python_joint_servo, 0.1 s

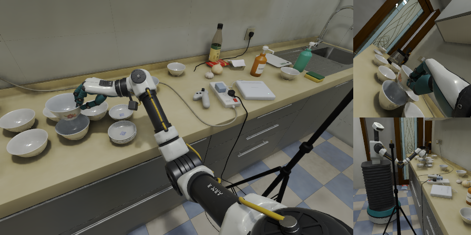R joints 49 13 85 77 -74 -49, 663 -104 1010, 38 60 -70, 30 64 71, 0, tips 17 40 123, 21 53 126, 4 50 124, -12 52 121, -28 49 110. Torso joints 277. Base. Head -38 37. Camera 106 -56 1383, 57 -49 -66, -61 -79 6
arm.servo_j([0.861, 0.221, 1.476, 1.352, -1.296, -0.861])
arm.gripper.move(0.000)
arm.move_thumb(0.017, 0.040, 0.123)
arm.move_index(0.021, 0.053, 0.126)
arm.move_middle(0.004, 0.050, 0.124)
arm.move_ring(-0.012, 0.052, 0.121)
arm.move_little(-0.028, 0.049, 0.110)
torso.move(0.277)
base.move(0.000, 0.000, 0.000)
head.move(-0.661, 0.644)

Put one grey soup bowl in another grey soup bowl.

arm.servo_j([0.846, 0.215, 1.478, 1.363, -1.296, -0.881])
arm.move_thumb(0.016, 0.073, 0.105)
arm.move_index(0.019, 0.026, 0.112)
arm.move_middle(0.005, 0.042, 0.120)
arm.move_ring(-0.012, 0.048, 0.119)
